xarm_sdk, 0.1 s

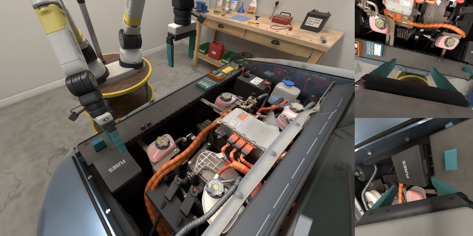R 660 -288 950, 46 0 -89, -89 0 -46, 110. L 612 105 1167, 0 0 -100, 0 -100 0, 110. Camera 1092 -371 1495, -50 48 -72, 68 73 1
right.set_servo_cartesian([660.5, -288.2, 950.1, -152.4, -0.1, -89.8])
right.set_gripper_position(850)
left.set_servo_cartesian([611.5, 105.4, 1167.5, -179.9, 0.1, 0.0])
left.set_gripper_position(850)

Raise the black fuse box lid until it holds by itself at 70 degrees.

right.set_servo_cartesian([660.5, -288.3, 948.2, -152.4, -0.1, -89.8])
left.set_servo_cartesian([611.7, 105.5, 1167.4, -180.0, 0.1, 0.0])
